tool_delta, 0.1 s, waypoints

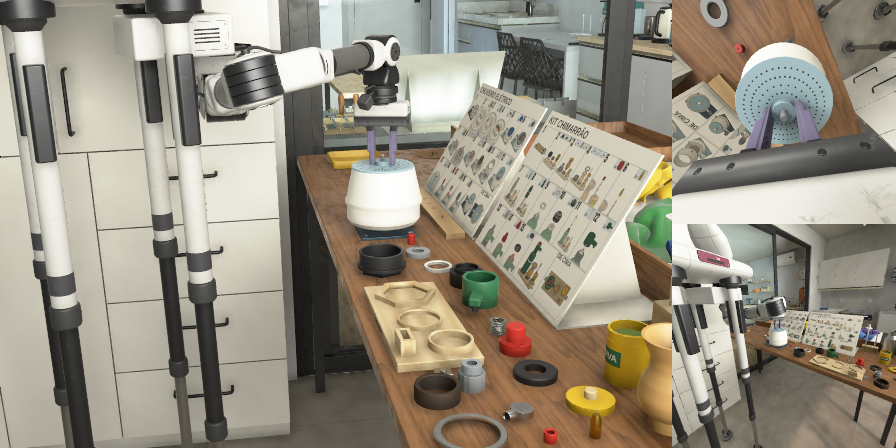R 87 370 1659, 0 100 0, -98 0 22, 31. Base. Camera 527, -1 29 96, 100 3 0

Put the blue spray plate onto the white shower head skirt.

R500500501498501500508 B500500500
